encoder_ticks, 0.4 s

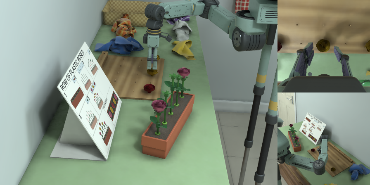R joints 71 96 -82 119 -81 94 -129, 637 -81 77, 0 0 -100, -3 -100 0, 64. Torso joints 610. Base. Camera 603 1712 806, 5 -89 -44, -100 -7 3
2856,3138,1117,3401,1128,3123,575,64,610,0,0,2048

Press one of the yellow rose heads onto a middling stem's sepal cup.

2857,3112,1073,3414,1084,3095,580,64,610,0,0,2048
